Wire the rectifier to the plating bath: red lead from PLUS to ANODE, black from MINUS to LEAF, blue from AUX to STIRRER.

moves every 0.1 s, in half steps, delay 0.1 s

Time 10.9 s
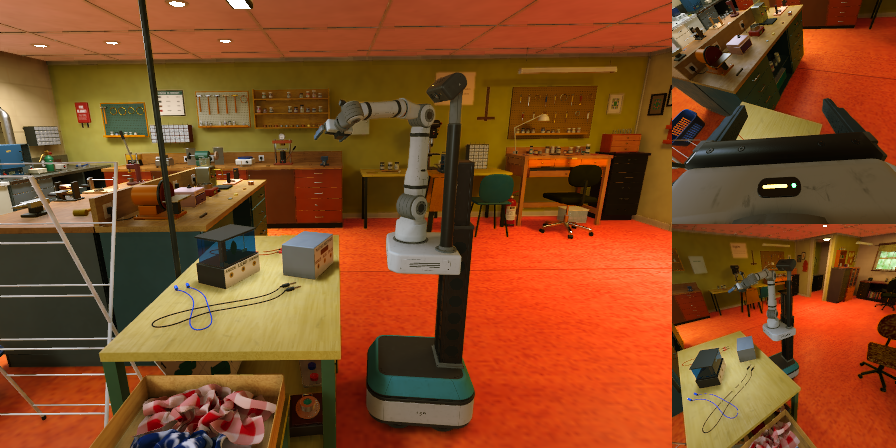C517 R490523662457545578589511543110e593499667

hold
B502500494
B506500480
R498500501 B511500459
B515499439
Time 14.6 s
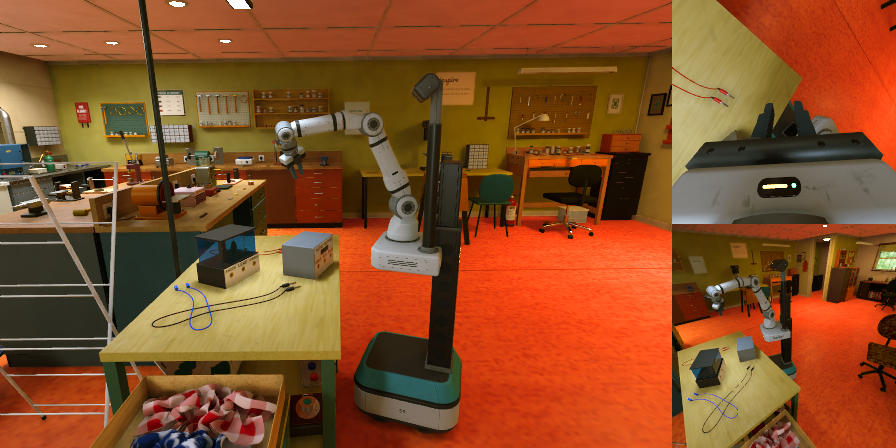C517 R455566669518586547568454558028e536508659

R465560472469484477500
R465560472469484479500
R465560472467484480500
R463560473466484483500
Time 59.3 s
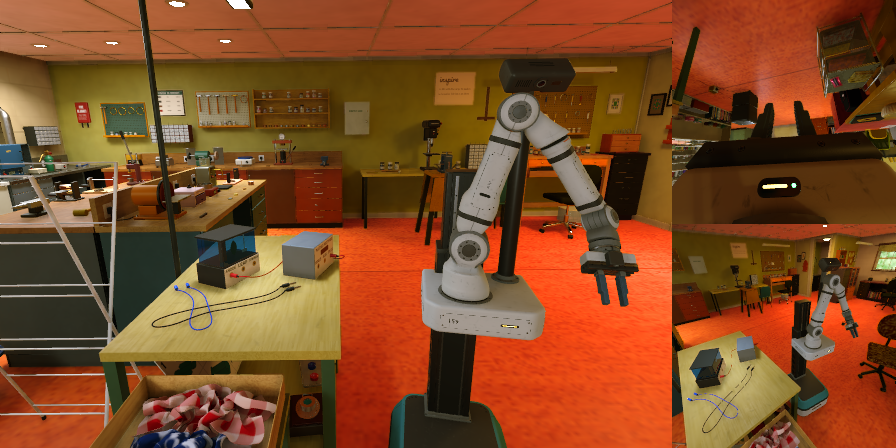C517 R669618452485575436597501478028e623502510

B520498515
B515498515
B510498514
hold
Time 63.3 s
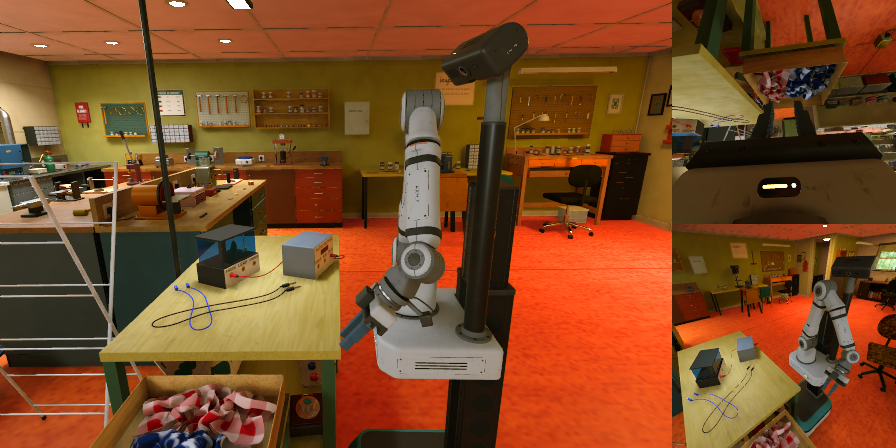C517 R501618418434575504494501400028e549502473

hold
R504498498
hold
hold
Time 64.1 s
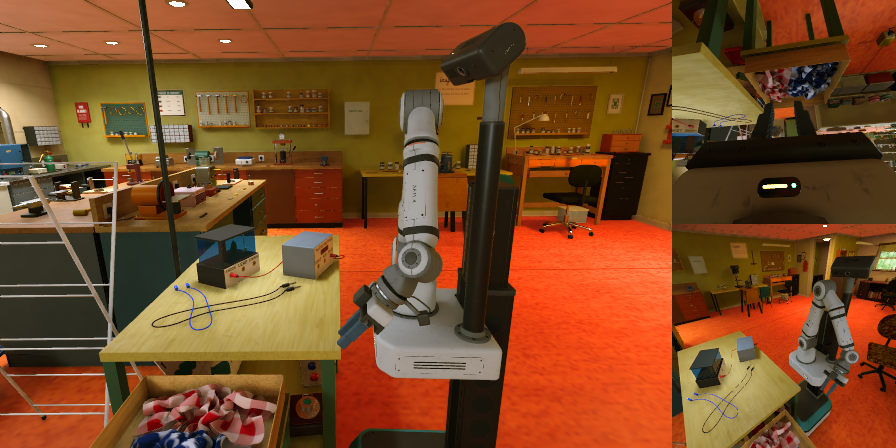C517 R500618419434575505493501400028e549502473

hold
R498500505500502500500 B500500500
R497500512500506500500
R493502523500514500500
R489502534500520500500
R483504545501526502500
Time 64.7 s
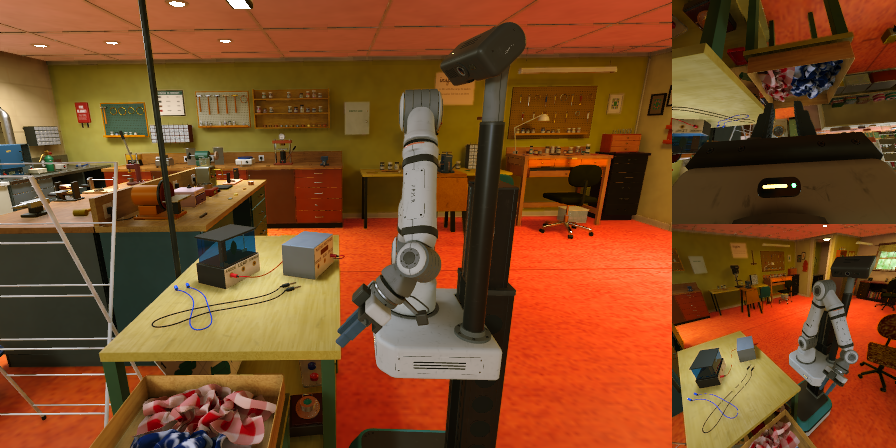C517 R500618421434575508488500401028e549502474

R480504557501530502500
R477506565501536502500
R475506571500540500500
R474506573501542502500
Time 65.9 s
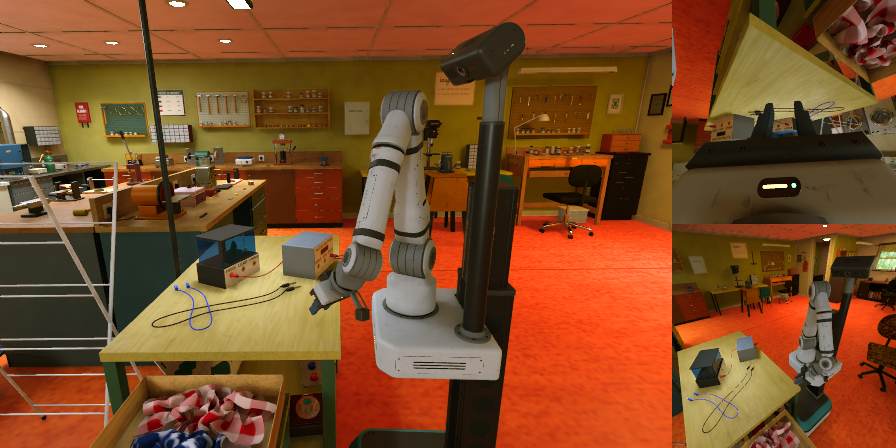C517 R486622462458573553422500438028e539503475

R475506575500542500500
R475506575502542499500
R475506575503542501500
R475506575503542501500
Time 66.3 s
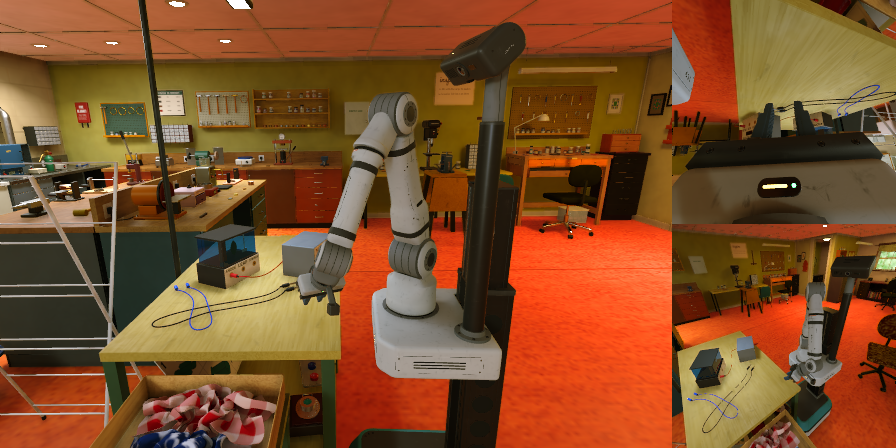C517 R481623477476573564407501463028e532504476

R475504575503542501500
R475506575503542501500
R474506573503542501500
R475506575501542502500
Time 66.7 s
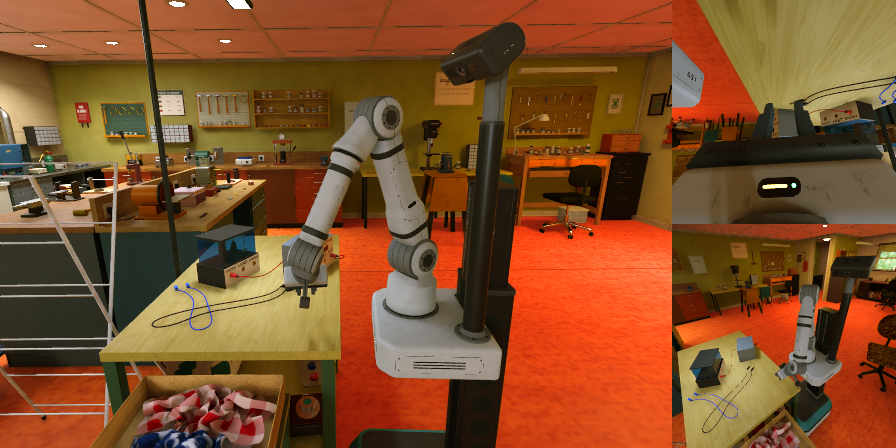C517 R476624492495572569400501492028e523505478

R473506576501540502500
R475506575502540499500
R474506573502542499500
R475506575502542499500
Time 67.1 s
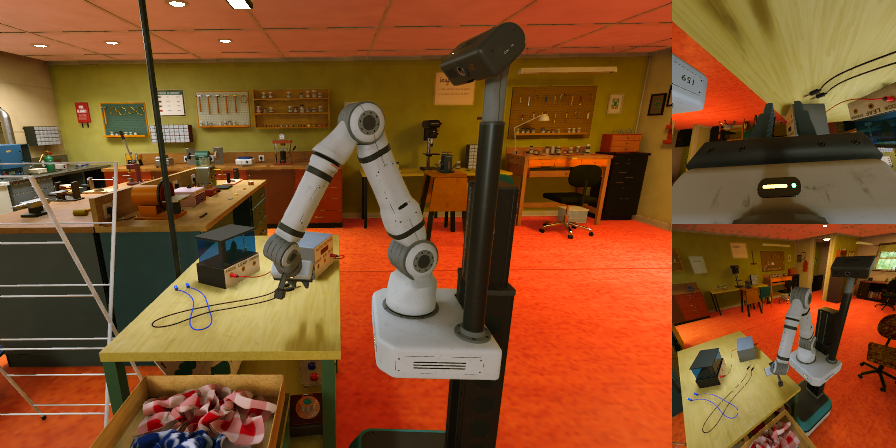C517 R471626507515572568402500521028e513508483

R475506575503542501500
R475506575503540501500
R475506575502540499500
R475506575502540499500
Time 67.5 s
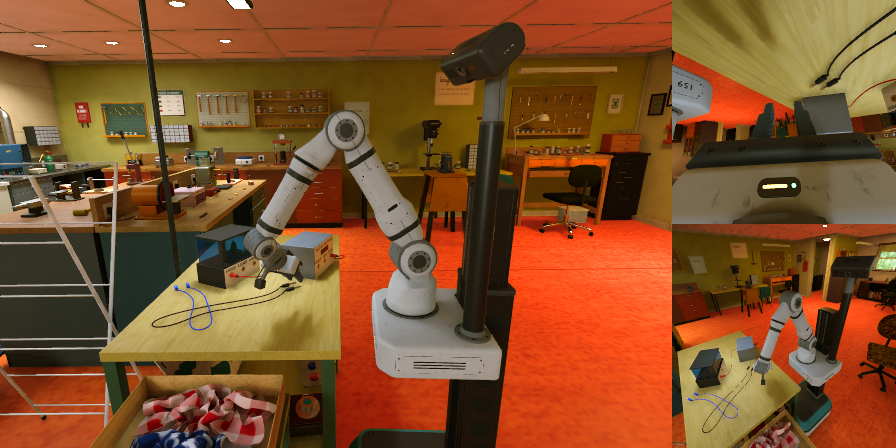C517 R466627521534571561413500549028e503513491

R475508575502542499500
R476508573502542499500
R478508572502540499500
R479512565502534499500
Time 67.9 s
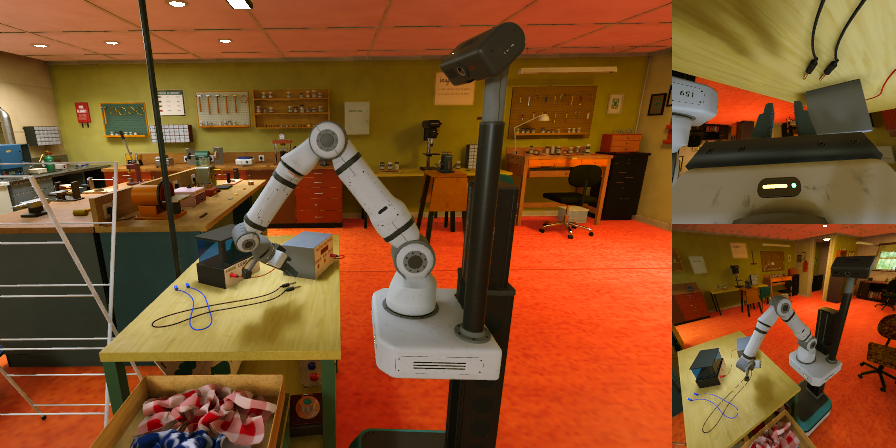C517 R461628536551570549430501572028e493519502

R481514555502530499500
R486516542502524499500
R490514531502516499500
R495512518500510500500
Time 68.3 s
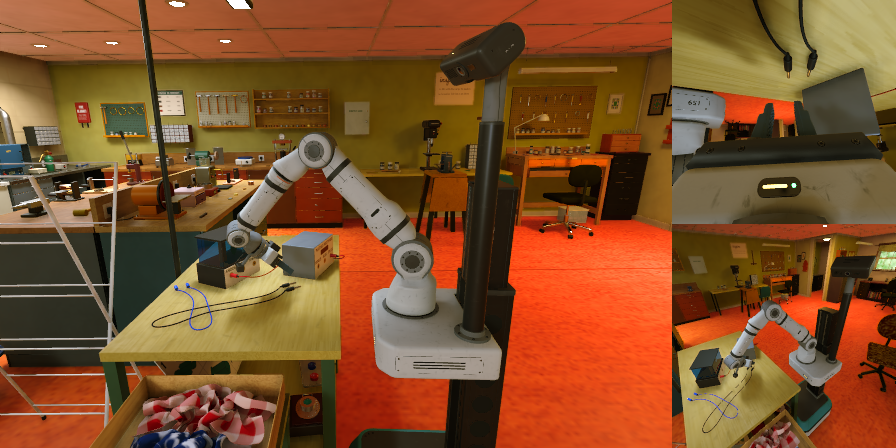C517 R457631548562570537448500585028e486526511

R498510510
hold
hold
R500500500
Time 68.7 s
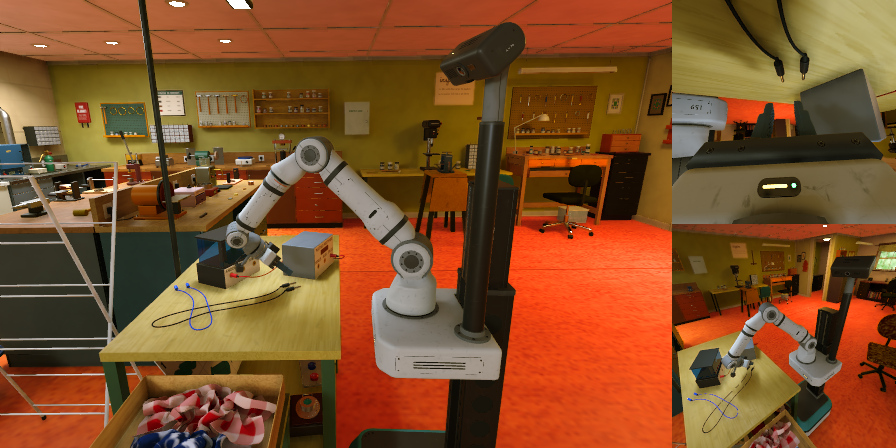C517 R456633550563569534452501588028e484529514

hold
hold
R500506500
R502512499500498500500
R504526498500496500500
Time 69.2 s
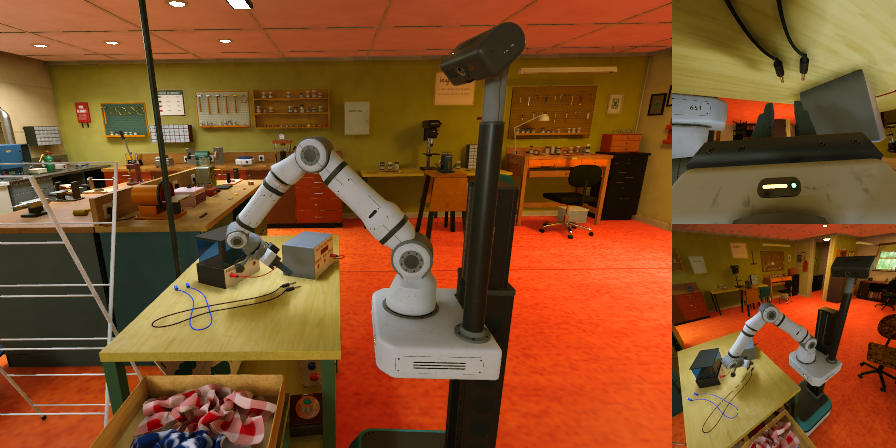C517 R456634550563570534452500588028e484529514

R504536498502494499500
R504544498503494501500
R504544498501494502500
R504540498
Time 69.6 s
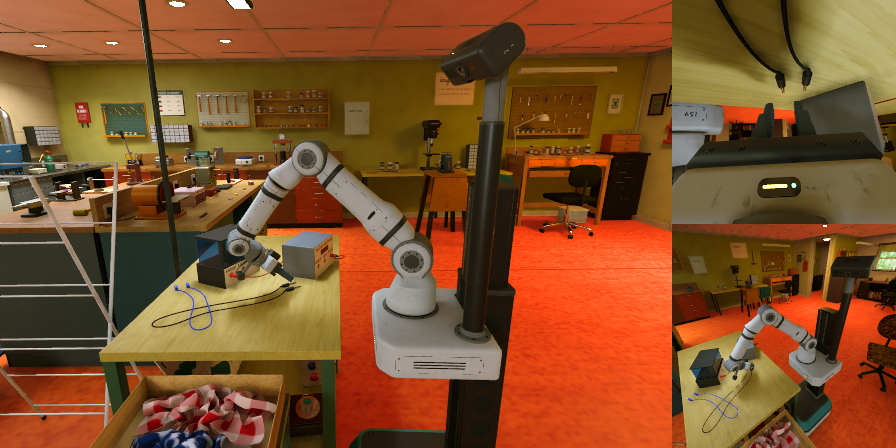C517 R457640550562569537449500586028e481532514

R502534499
R500526500
R500520500500500500500
R500514500
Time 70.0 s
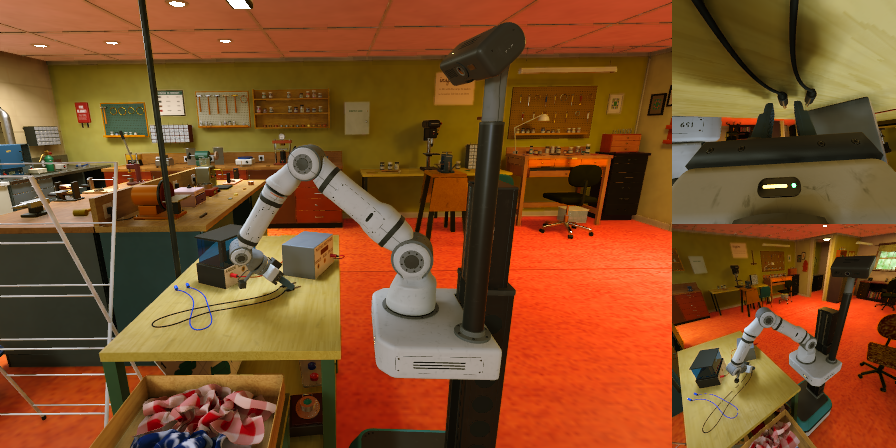C517 R457647550561569538447500585028e478535514

R500510500
hold
hold
hold
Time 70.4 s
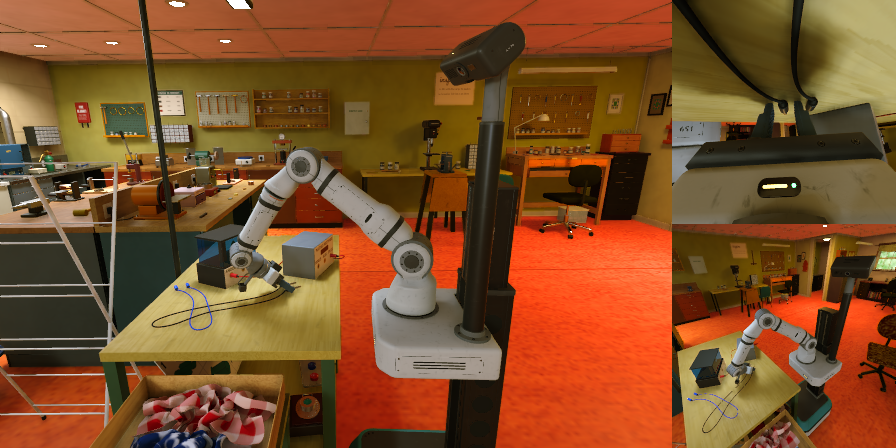C517 R457649550561569538447499585028e477536514

R500500500500500500471
hold
hold
hold
hold
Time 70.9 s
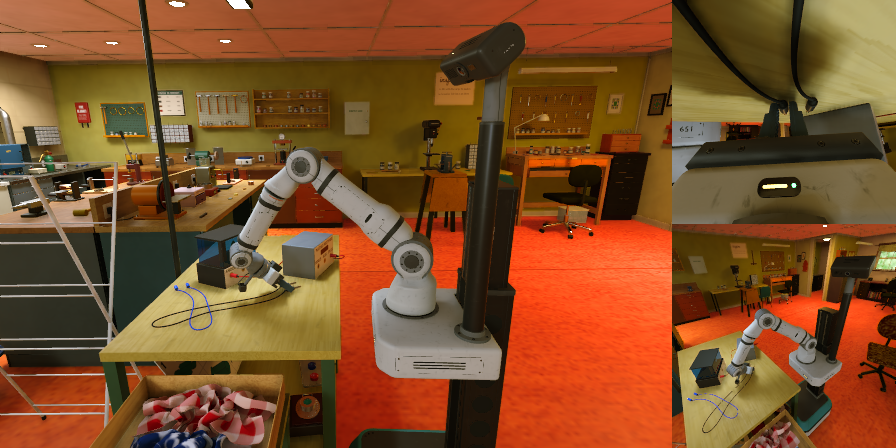C517 R457650550561569538447499585013e477536514

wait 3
R500494500
R500488500
R503480501500498500500
R507474501499494503500
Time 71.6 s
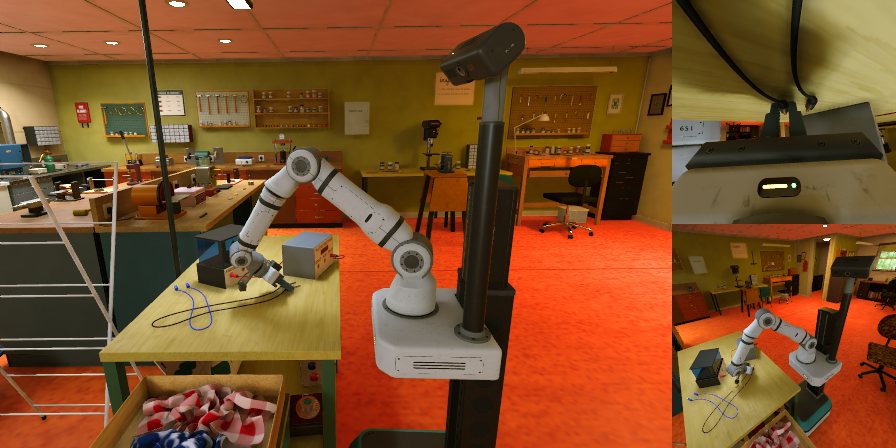C517 R457649550561569538447500585012e478536514

R512470501498488505500
R517470503497484508500
R522472505496478511500
R525472506495474513500
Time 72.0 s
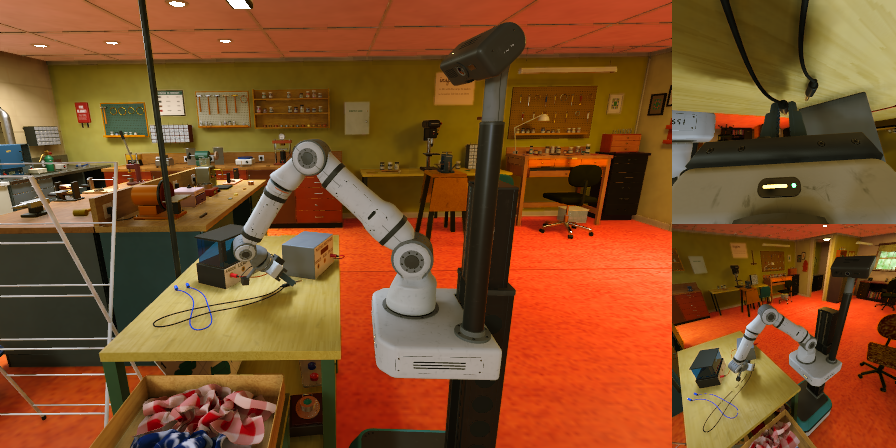C517 R459643550556572541441499581012e483529513

R531476506493470514500
R534480507491466515500
R535484508490464516500
R535484508488464517500
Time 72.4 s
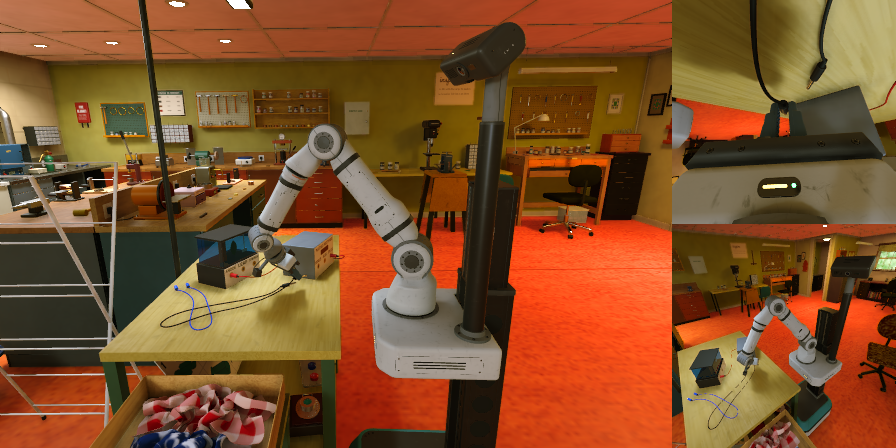C517 R465639552540578548427496568012e495519510

R535486508487464515500
R535486508487464515500
R535484508486464513500
R536484508486464513500
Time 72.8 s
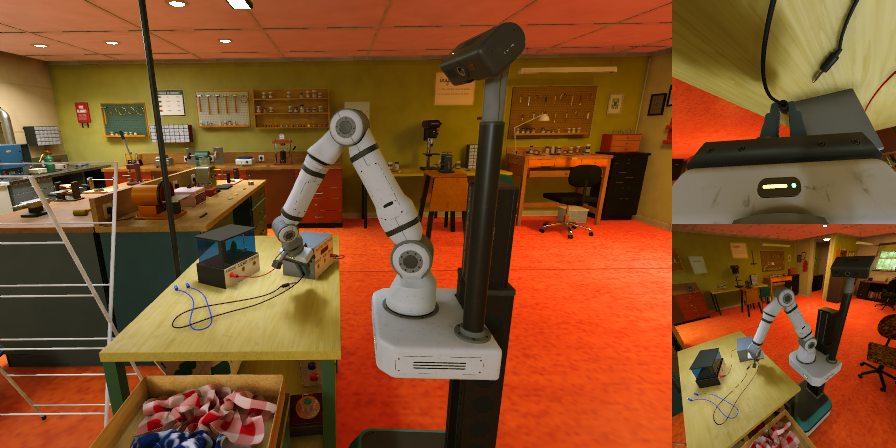C517 R472636553518586548413492548012e511509510

R536484508485464511500
R535484508484464509500
R534484511484462509500
R534486511485462507500
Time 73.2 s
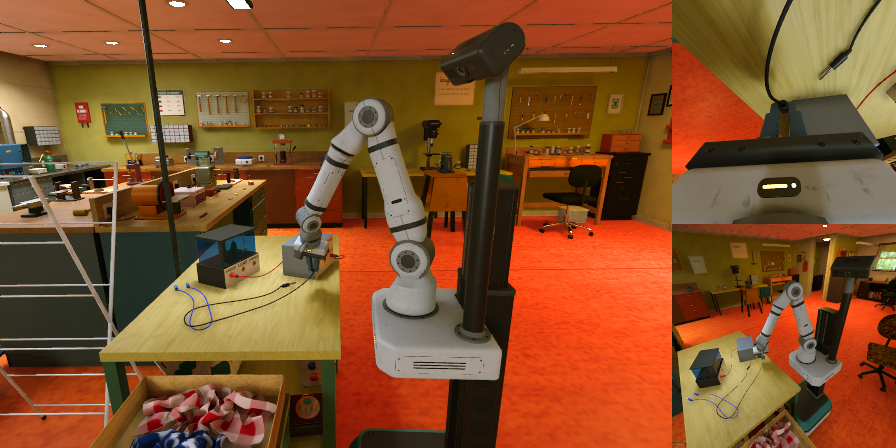C517 R479633555500591541404488525012e527503509

R534486513487464506500
R531486514489464505500
R526486519492466506500
R523486520495468504500
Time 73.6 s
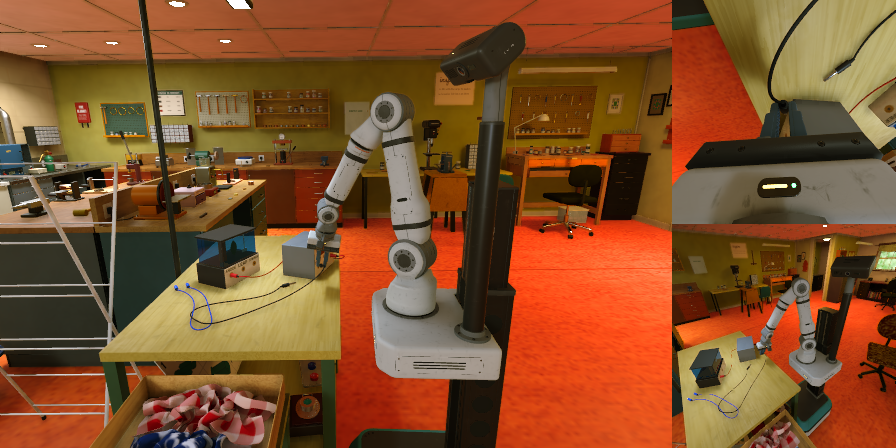C517 R485630557486594531401484502012e539501507

R521486521497468503500
R520486524497468503500
R521486526497468503500
R520486528499466503500
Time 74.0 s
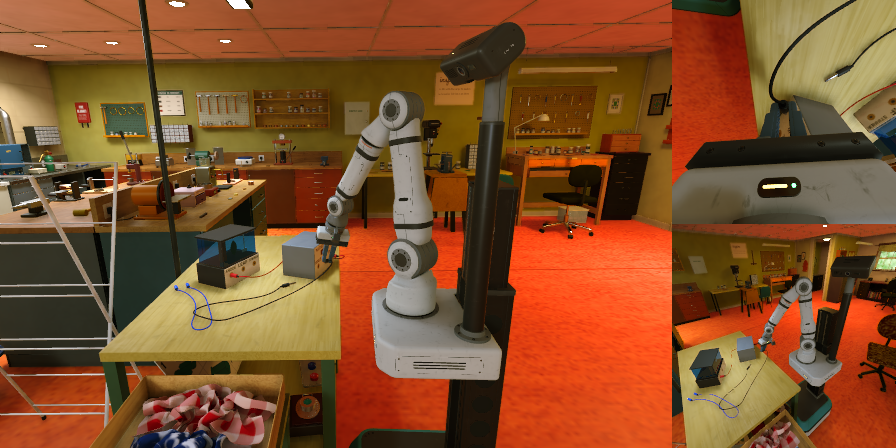C517 R490628561477594524404481481012e544500506

R523486531500460504500
R524484533499458507500
R525484535499458507500
R521488532501458506500
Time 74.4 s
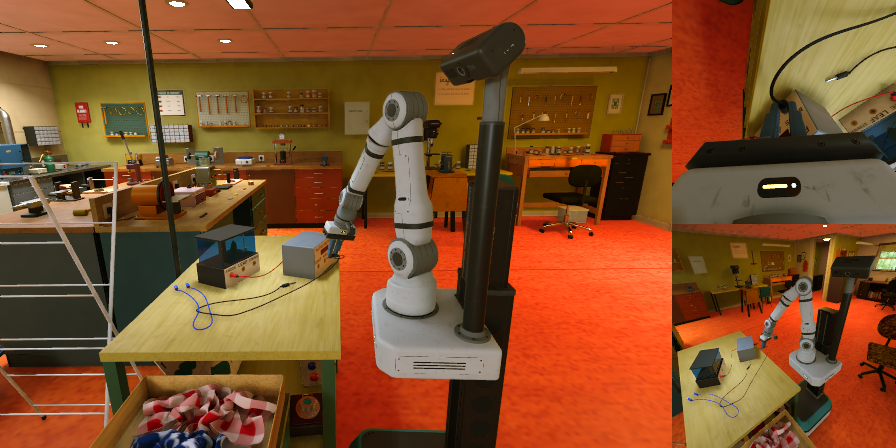C517 R494625568468593516412477458012e546500507

R519496527503460507500
R516504521506464513500
R512512517510468517500
R509520509512470521500
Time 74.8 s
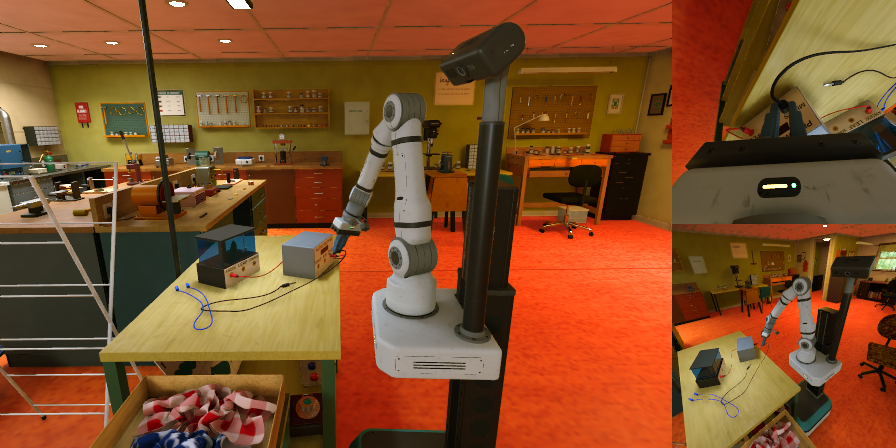C517 R498623573459591507428473436012e546501512

R504528505515474524500
R503532501515476528500
R500534500514478531500
R496536502513480529500
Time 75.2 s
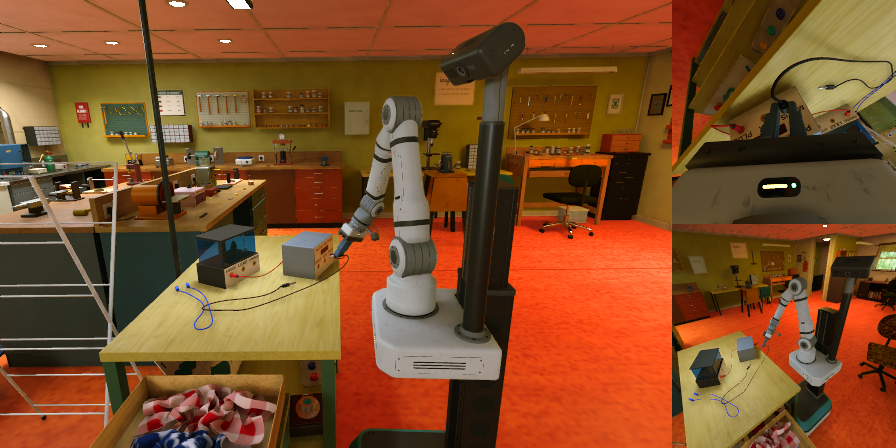C517 R499628574443582507446469422012e546503522

R491538504512484525500
R487538506508486523500
R483534506506490517500
R484530507503492512500
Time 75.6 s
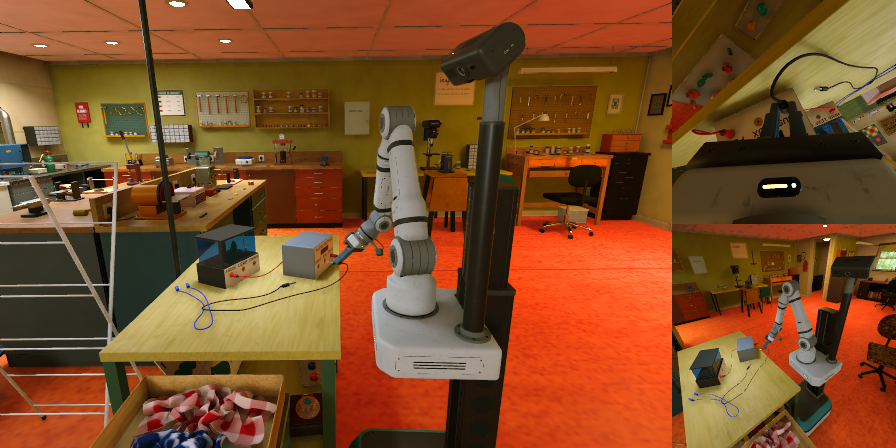C517 R498636575428570505462467414012e546509539

R482524504
R485520505
R488514503
R493508503
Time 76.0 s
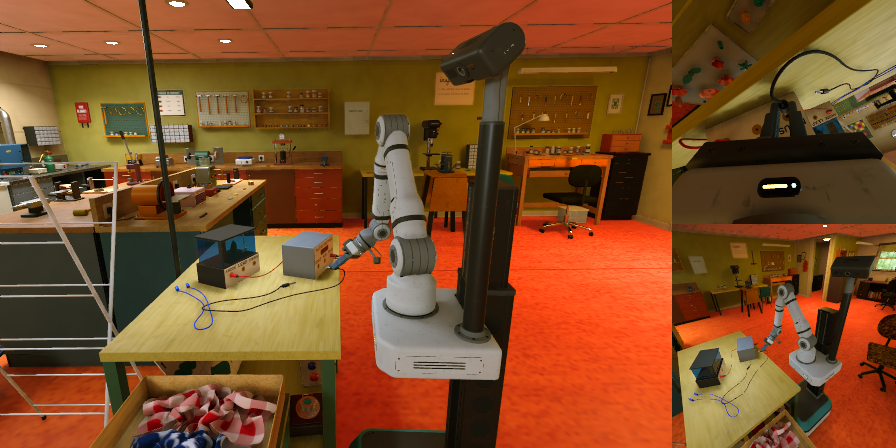C517 R494641577425566503467466412012e543514548

hold
hold
hold
R499498498501500502500
R496496500
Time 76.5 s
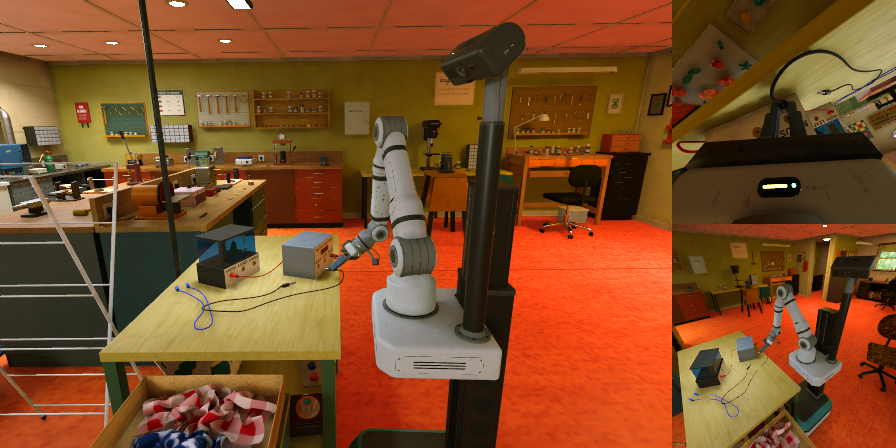C517 R493642577425566503466466412012e543515549

R494494501
R494492501
R493492499
R493492499501498502500
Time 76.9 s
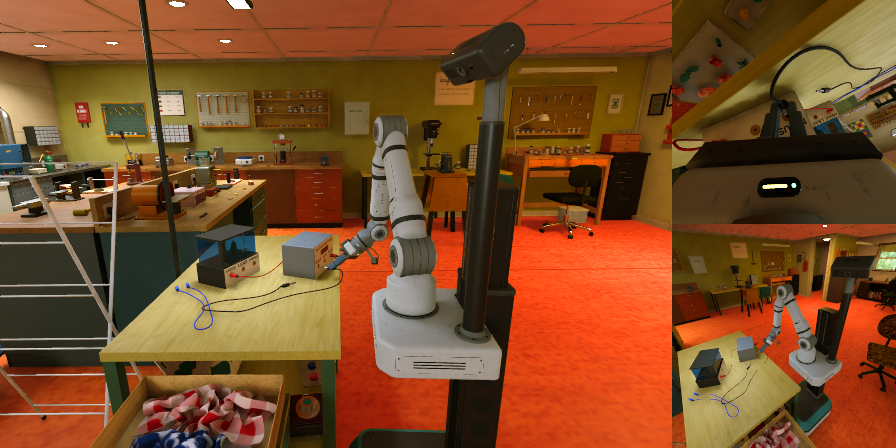C517 R492641577424565503467466412012e542514548

R492496502
R491498504
R489500505
R488500503
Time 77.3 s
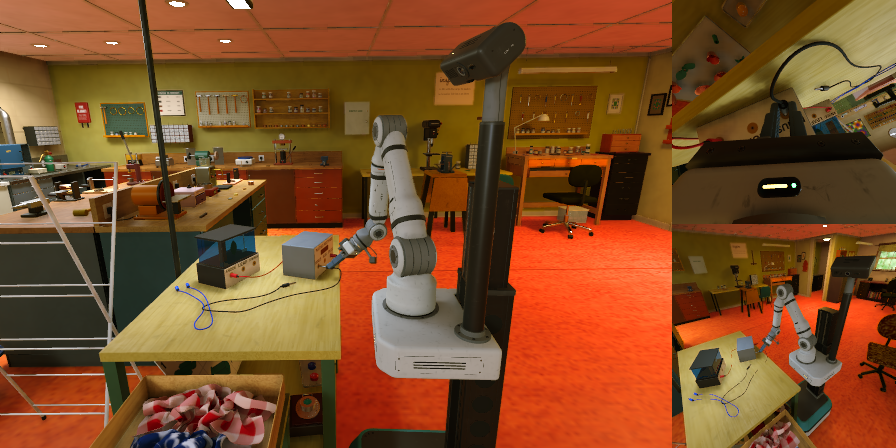C517 R490640577424565503468466412012e542514548

R488500503
R488498503
R490498502
hold
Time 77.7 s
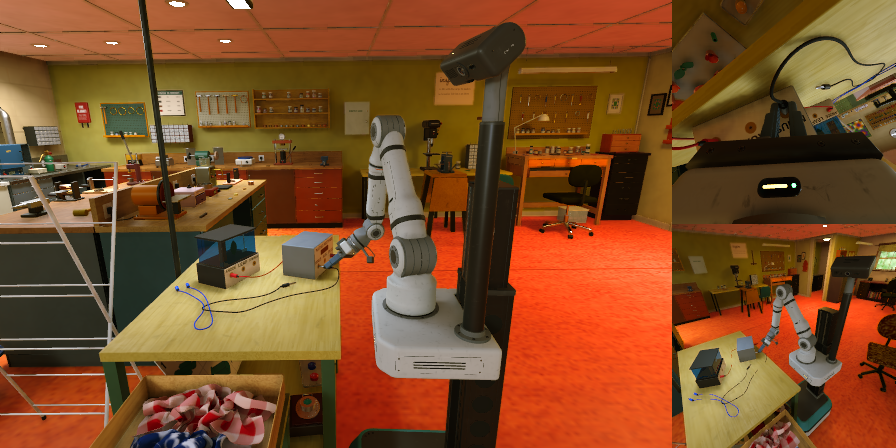C517 R488640578424565503467466412012e540514548

hold
hold
R486500504
R476502509500502500500
R464502512
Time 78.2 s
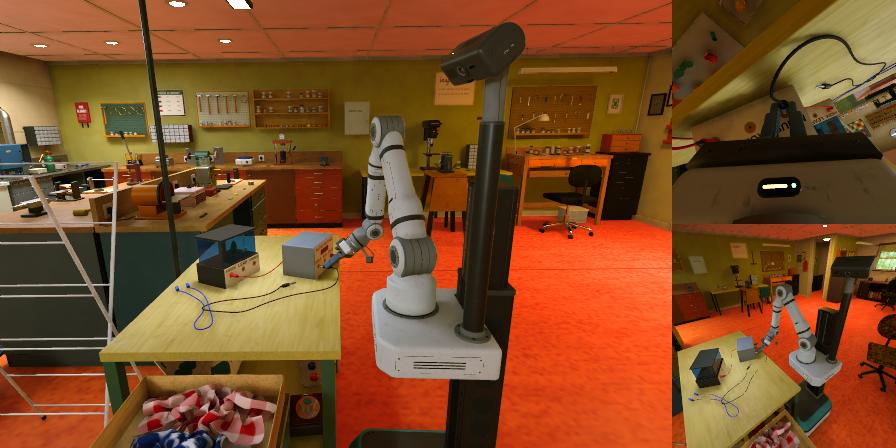C517 R487640578424565503467466412012e539514548

R462504513501502502500
R466504511502502504500
hold
hold
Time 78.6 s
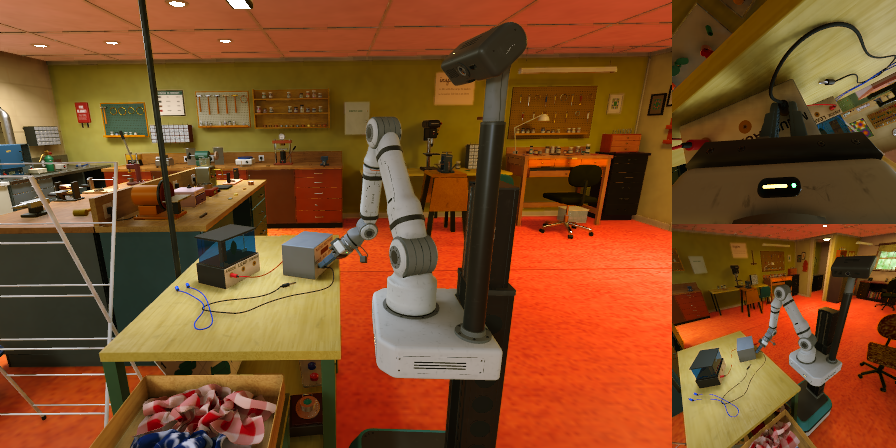C517 R483640580424565504466466412012e536515548

R495500502500500500500
R501500502
R503498501500500500500
R503500501500500500500
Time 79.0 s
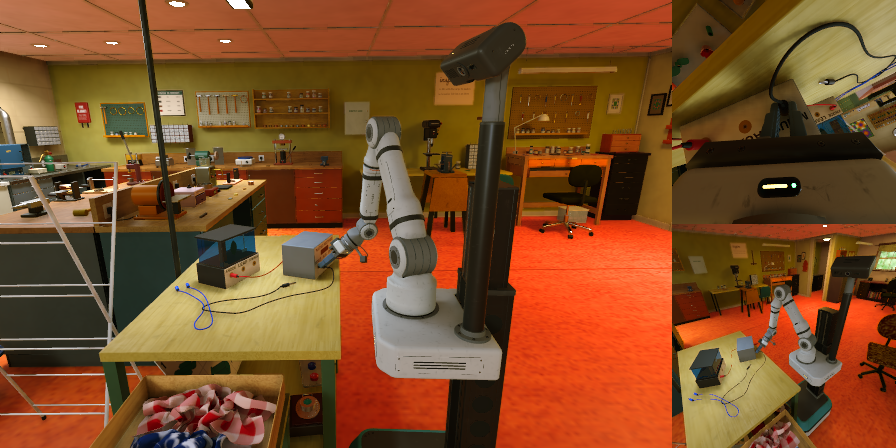C517 R483640580424565504466466412012e537515548

hold
hold
R500500500500500500517
hold
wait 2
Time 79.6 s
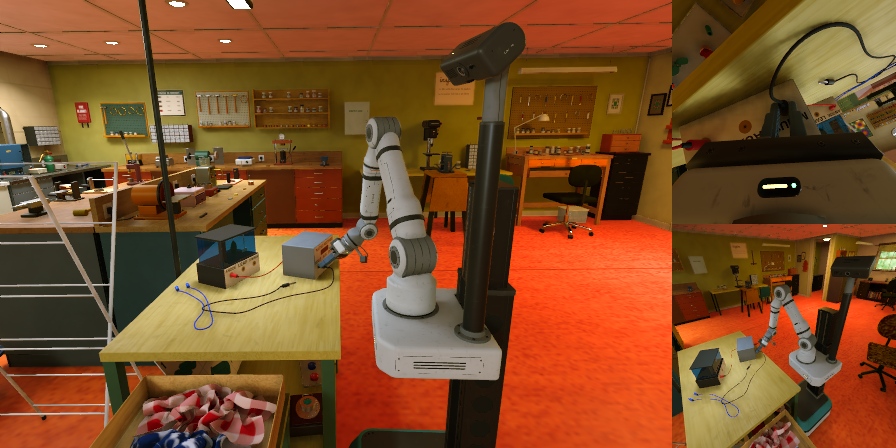C517 R483640580424565503467466412013e537515548

hold
hold
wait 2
R503496501
R503492503
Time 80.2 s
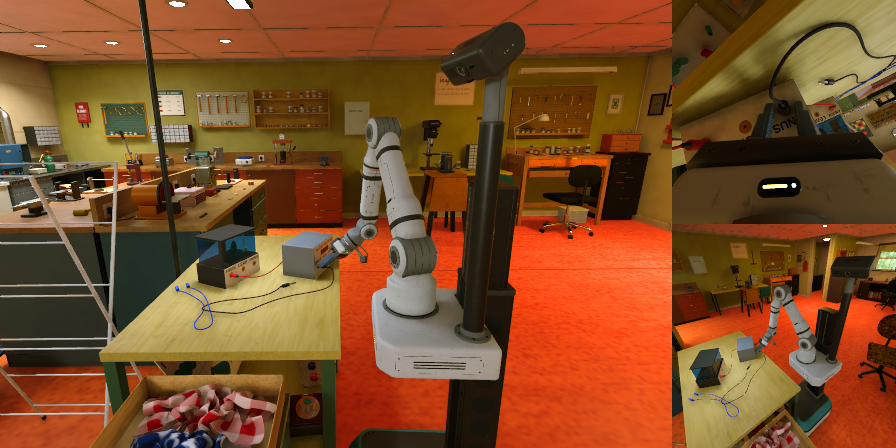C517 R483640580424565504467466412029e537515548

R506486504
R508482503
R510476502499504498500
R512468503500508496500
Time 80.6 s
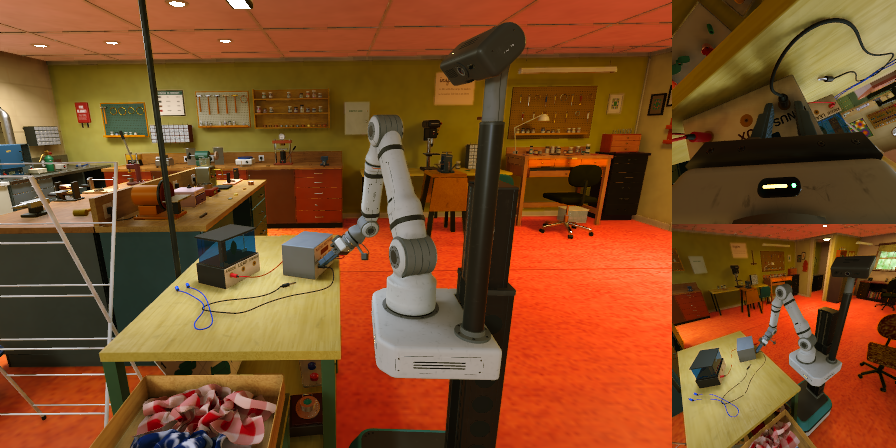C517 R484637581424565504467466412029e538514546

R511460504499512494500
R508456503500518491500
R505454502499524487500
R503452501498530486500
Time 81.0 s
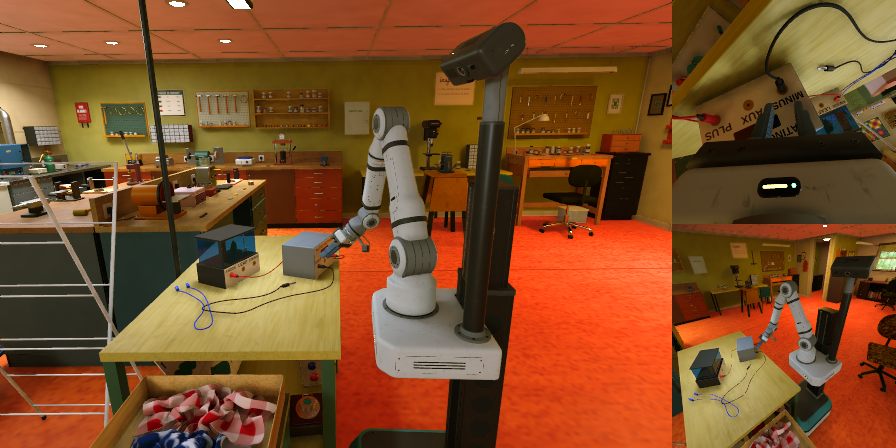C517 R486630581428569511456468416029e541508536

R503452501497534484500
R501452502497536484500
R498452501494536483500
R497454499493536484500
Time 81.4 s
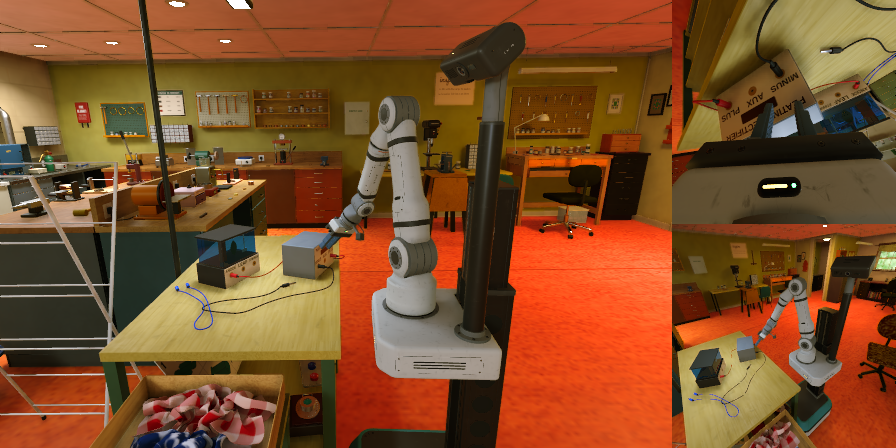C517 R486620581440576525435472430029e544502518

R495462498494534487500
R494472496496530491500
R491480495497526493500
R489486494498524495500
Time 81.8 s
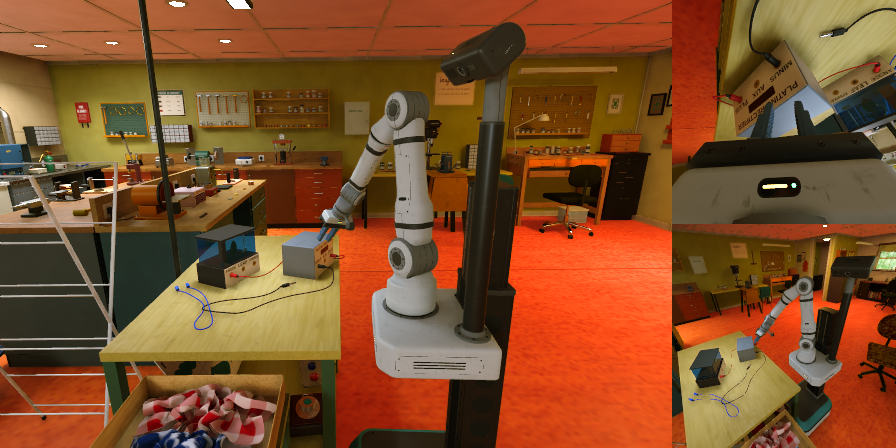C517 R485613581454582533419476447029e547500506

R488492492498522495500
R487496491496520495500
R487496491497520497500
R486500489498520496500
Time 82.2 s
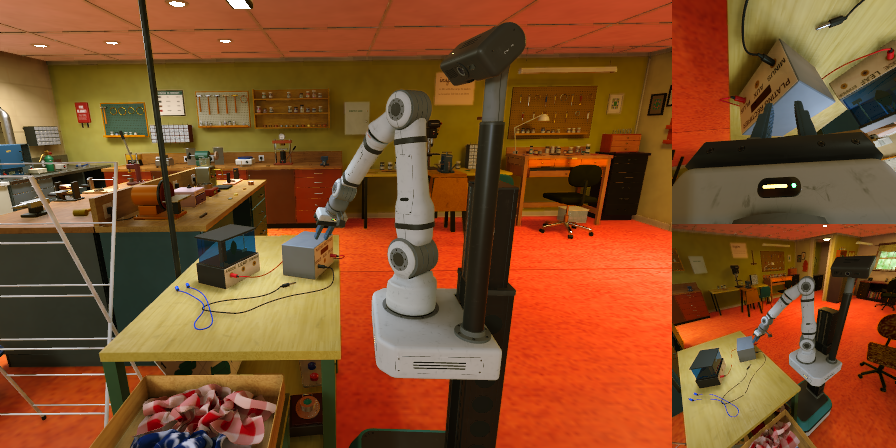C517 R483612579462584538411478459029e548500504

R483502488500520496500
R482504489500520496500
R482504489499520498500
R478506486499526498500
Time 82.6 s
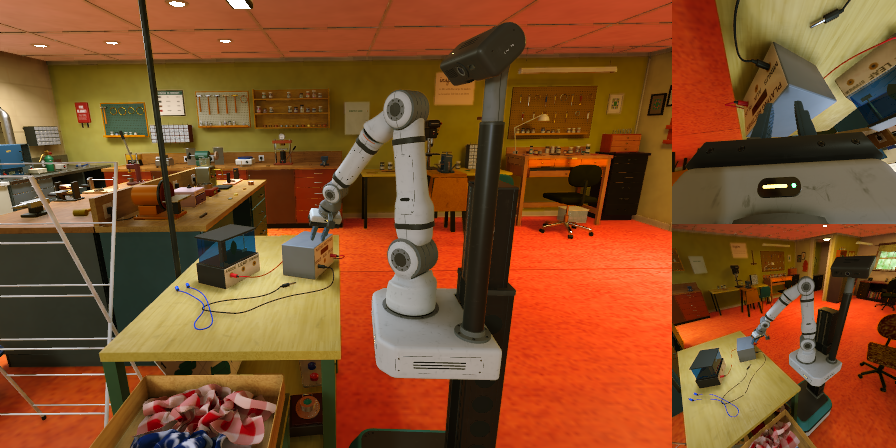C517 R480612577470585542406481472029e546500504

R471510480500532496500
R465512476501538493500
R462512475499540494500
R462512474498542495500
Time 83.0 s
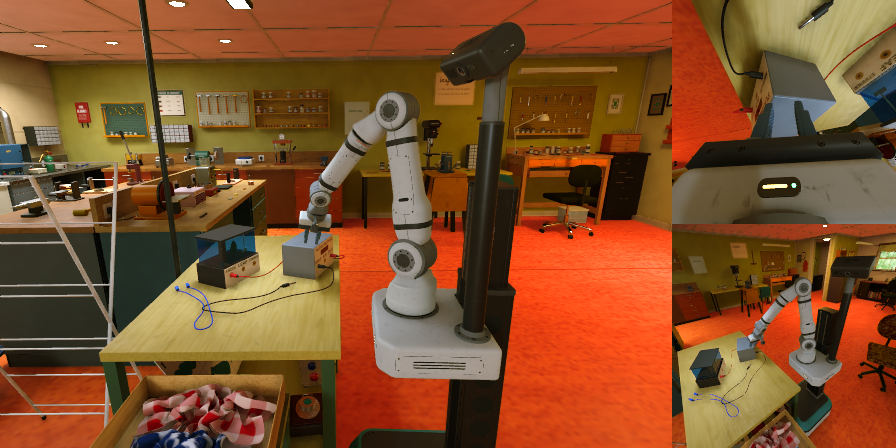C517 R474614573483586548401484493029e541500506

R462512474498542495500
R462514474499542494500
R462514474499542494500
R462514474499542494500
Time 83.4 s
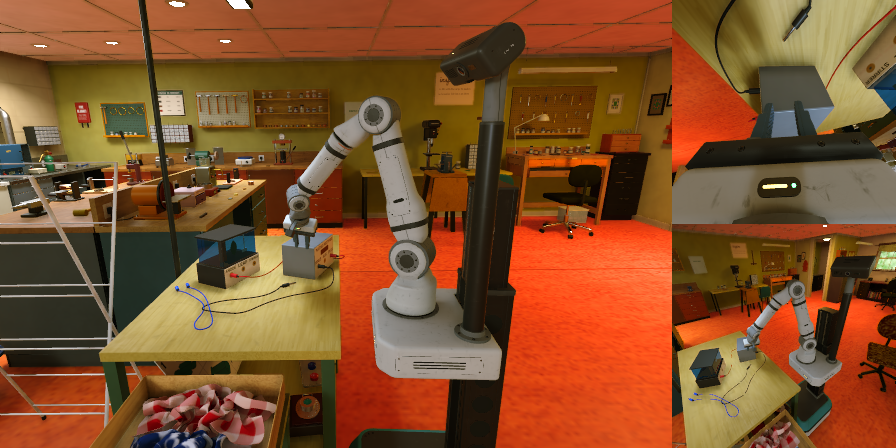C517 R466616568501587549403488522029e529503509

R462512475501540493500
R464512475503540492500
R465512476505540491500
R468516477505540491500
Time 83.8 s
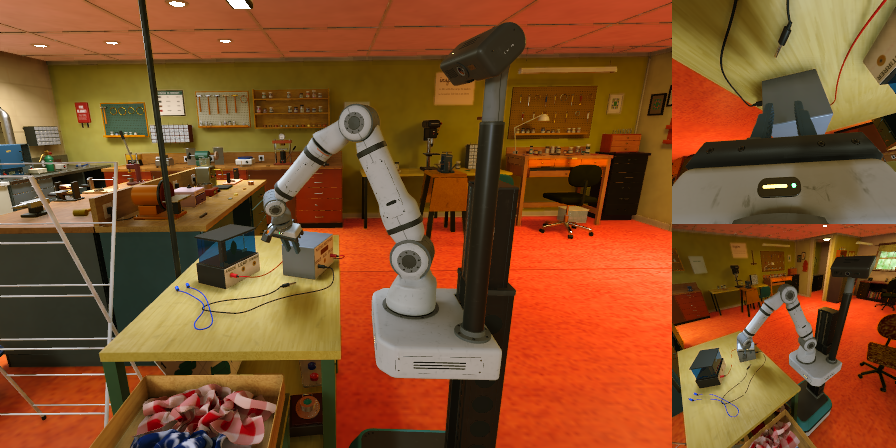C517 R459619563519586547413493549029e515508511

R471518480506538489500
R477524484505538487500
R481528487507536486500
R488534492507534486500
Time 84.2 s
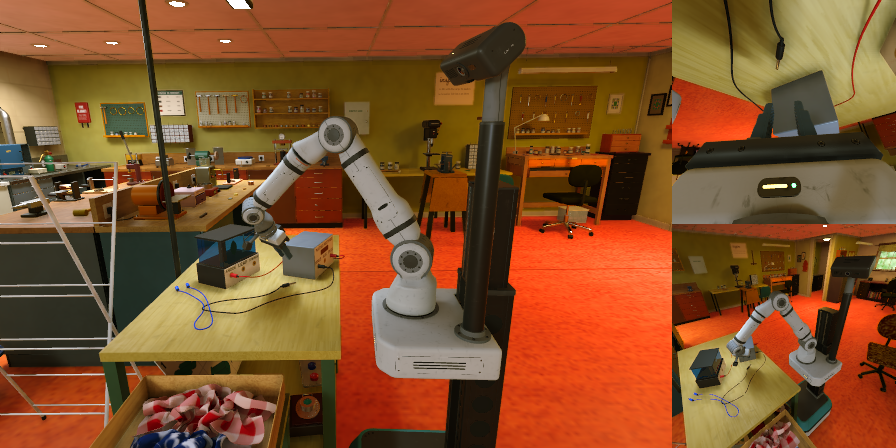C517 R453623559538582543429497570029e501515512

R494536496507528486500
R497534499506524489500
R500530500505518491500
R502524499502512495500
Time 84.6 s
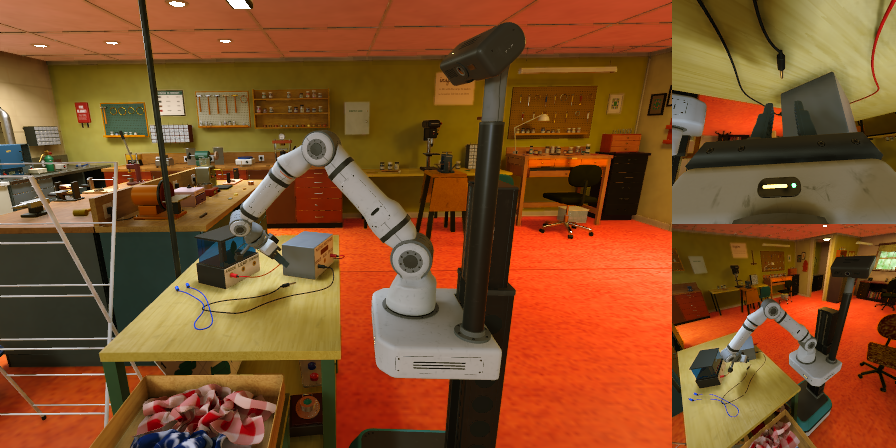C517 R452630558553576538443499582029e489525515

R502520499500506496500
R501512502
hold
hold
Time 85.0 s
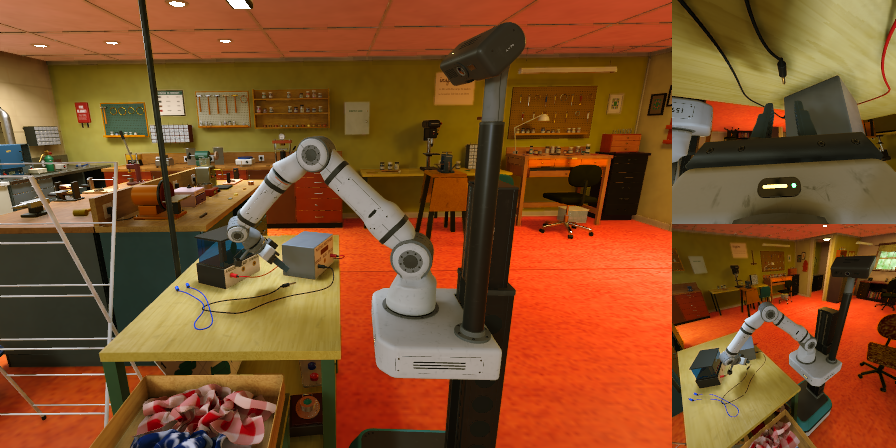C517 R452633558557574536446500584029e485529517

hold
hold
R500506500
R500514500
R500526500
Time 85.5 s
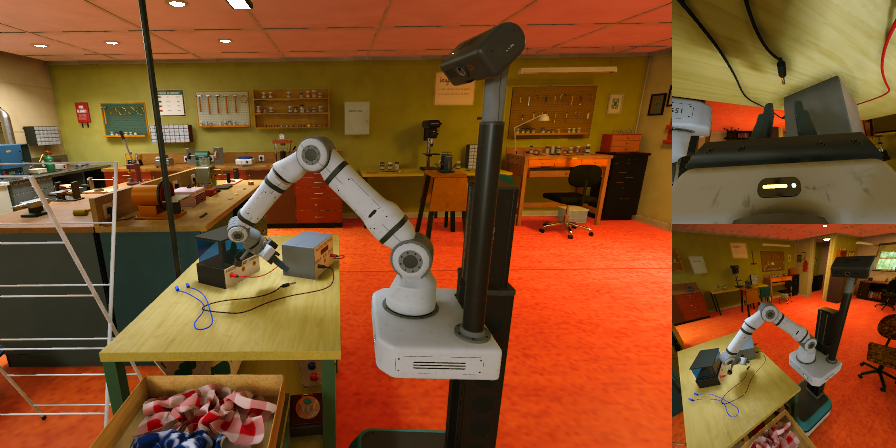C517 R452633558557574536446500584029e485529517

R500536500
R502544499501502502500
R500546500
R500540500
